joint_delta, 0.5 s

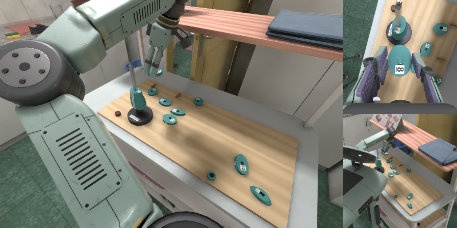R joints -63 119 75 86 80 112 70, 715 192 285, 4 34 -94, 100 -9 1, 44. Torso joints 583. Base. Head 13 44. Camera 236 18 537, 71 16 -69, 22 -97 0

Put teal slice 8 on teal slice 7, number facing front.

R498514504369578460801494 B500500500
